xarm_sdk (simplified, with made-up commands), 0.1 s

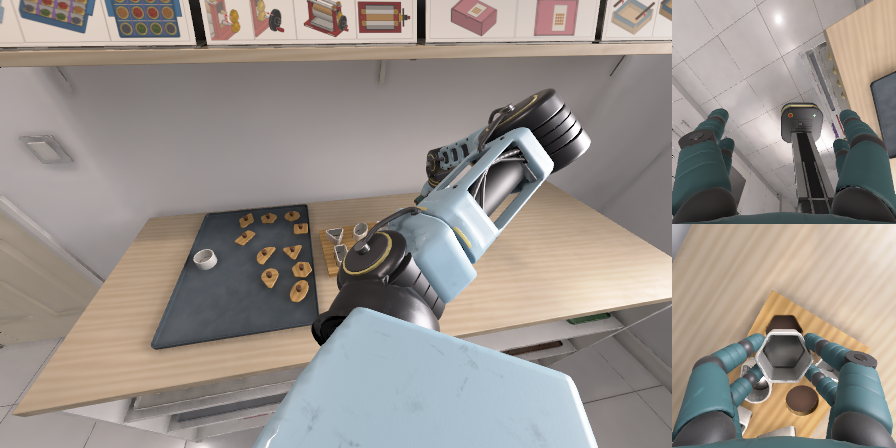R -29 -765 92, -12 -25 -96, -89 45 0, 38, tips 19 -27 130, 19 27 131, -19 27 131, -19 -28 131. L 545 190 311, 0 0 -100, 0 -100 0, 112, tips 19 66 131, 19 -66 131, -19 -66 131, -19 66 131. Base. Head -70 42. Camera 80 -81 578, 25 -70 -67, -94 -34 0
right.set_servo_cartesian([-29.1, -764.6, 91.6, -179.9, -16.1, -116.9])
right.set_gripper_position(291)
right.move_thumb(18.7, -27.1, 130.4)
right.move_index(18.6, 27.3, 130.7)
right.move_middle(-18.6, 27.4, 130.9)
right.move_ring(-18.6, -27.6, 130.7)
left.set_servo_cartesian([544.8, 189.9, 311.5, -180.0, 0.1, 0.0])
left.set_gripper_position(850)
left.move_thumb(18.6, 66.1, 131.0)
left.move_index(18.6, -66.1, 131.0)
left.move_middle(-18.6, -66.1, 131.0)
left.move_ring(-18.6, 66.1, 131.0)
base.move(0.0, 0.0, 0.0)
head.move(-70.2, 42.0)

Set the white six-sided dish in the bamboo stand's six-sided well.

right.set_servo_cartesian([-33.0, -772.4, 84.9, -180.0, -15.4, -116.4])
right.set_gripper_position(178)
right.move_thumb(18.5, -17.0, 127.6)
right.move_index(18.6, 9.5, 126.2)
right.move_middle(-18.6, 9.7, 126.1)
right.move_ring(-18.6, -10.5, 126.0)
left.set_servo_cartesian([544.7, 190.0, 311.6, -179.9, 0.1, 0.0])
base.move(0.1, 0.1, 0.0)
